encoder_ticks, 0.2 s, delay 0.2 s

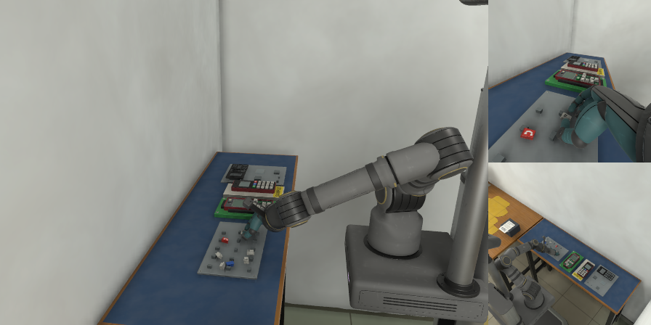R joints -107 48 -78 118 -8 47 148, 441 127 11, 64 -4 -77, -4 -100 2, 7, tips 14 25 91, 15 54 92, 5 36 62. Torso joints 400. Base. Camera 277 1026 538, 17 -92 -35, -98 -18 0
828,2593,1165,3395,1952,2583,3730,7,14,25,91,15,54,92,5,36,62,400,0,0,2048

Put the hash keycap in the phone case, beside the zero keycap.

829,2594,1165,3394,1951,2584,3729,3,14,29,91,15,50,92,5,37,62,400,0,0,2048
